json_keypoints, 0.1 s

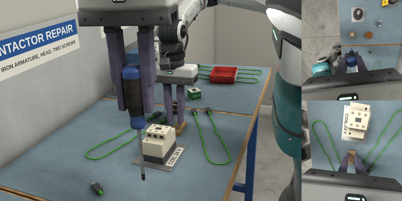R 398 -86 50, 0 0 -100, 99 -17 0, 21. L 369 318 287, 1 0 -100, 100 -5 1, 29. Base. Camera 218 734 478, 27 -88 -40, -96 -26 -7
{"right": {"points": [397.9, -86.3, 170.3, 377.6, -82.5, 50.3, 418.4, -89.5, 50.3]}, "left": {"points": [367.9, 318.2, 406.8, 392.9, 316.8, 286.9, 344.1, 319.3, 286.6]}, "base": [0.0, 0.0, 0.000]}

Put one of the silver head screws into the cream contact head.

{"right": {"points": [397.9, -86.1, 153.3, 377.6, -82.4, 33.3, 418.4, -89.5, 33.3]}, "left": {"points": [367.4, 318.1, 407.6, 378.1, 317.4, 287.6, 358.1, 318.5, 287.5]}, "base": [0.1, 0.0, 0.000]}
